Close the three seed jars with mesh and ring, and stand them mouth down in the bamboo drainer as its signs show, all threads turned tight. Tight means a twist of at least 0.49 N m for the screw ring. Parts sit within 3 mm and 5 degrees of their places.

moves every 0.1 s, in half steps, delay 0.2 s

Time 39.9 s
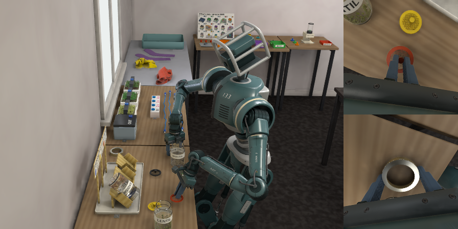C526 R511795729500600500586500551072e523724801 L512775614462592489471500596012e592741576

L497414431500482498500e491462471
L493436407500480500500e511454467
L492452391500480500500e523452466
L490458392500480500500e522456472
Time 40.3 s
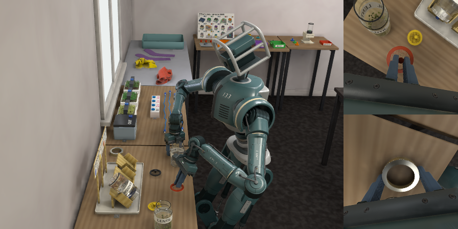C526 R511795729500600500586500551072e523724801 L511760601464592484460500592012e591733571

L483478418500484500500e509476486
L478496448500488500500
L482504475
hold
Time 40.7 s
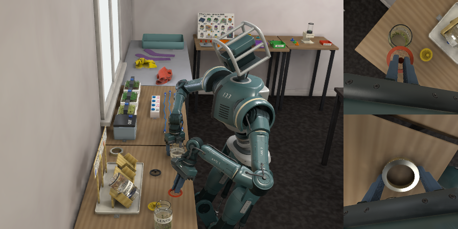C526 R511795729500600500586500551072e523724801 L508755584466592481449499586012e593728567

L500502500498500500500
hold
hold
L484504491
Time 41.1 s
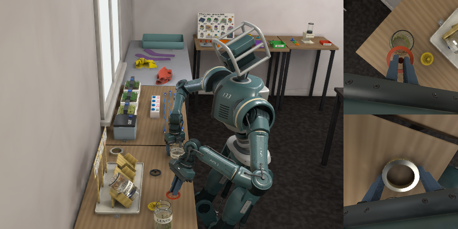C526 R510795729500600500586500551072e523724801 L507755583466592480449500586012e592728567

L465508481
L453514474
L455518473
L469524480
